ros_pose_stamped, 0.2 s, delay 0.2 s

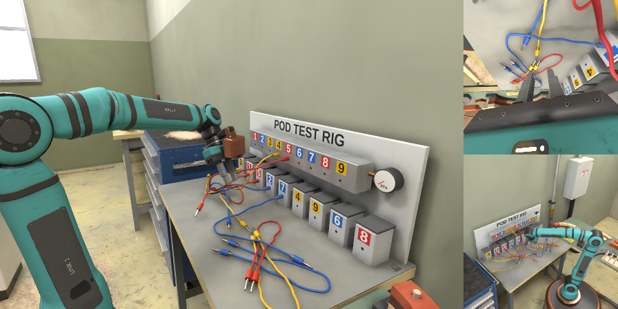R 514 -26 154, 1 -49 -87, 100 2 0, 27. Camera -60 -607 479, 68 68 -28, 70 -71 -2
pose: {position: {x: 0.5141, y: -0.0263, z: 0.1539}, orientation: {x: 0.677, y: 0.691, z: -0.179, w: 0.182}}
gripper: {position: 0.0268}

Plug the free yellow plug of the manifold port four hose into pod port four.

pose: {position: {x: 0.5076, y: -0.0769, z: 0.0991}, orientation: {x: 0.724, y: 0.633, z: -0.207, w: 0.178}}
